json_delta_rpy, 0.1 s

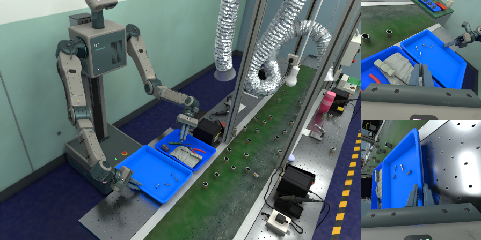R 825 -412 30, 47 61 -64, 4 -74 -67, 11. L 821 -83 129, 37 -77 -52, -75 -58 32, 7. Camera 1441 -999 1062, -46 66 -59, 77 63 9

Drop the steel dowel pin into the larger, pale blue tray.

{"right": {"grip": 0.07}, "left": {"position": {"x": -8.9, "y": -20.0, "z": -8.3}, "rotation": {"roll": -0.4, "pitch": 0.7, "yaw": -2.1}, "grip": 0.00}}
